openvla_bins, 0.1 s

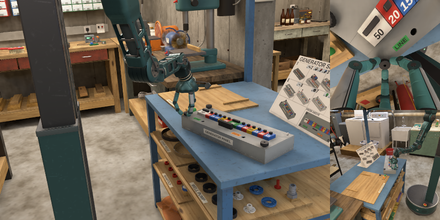R 95 8 1428, 0 96 27, -63 22 -75, 27, tips 0 -21 153, 19 11 153, -20 11 153. Base. Camera 576, -6 -94 -34

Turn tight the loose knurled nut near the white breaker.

128 128 128 129 141 133 15 128 128 128 126 127 128 129 127 128 128 128 128
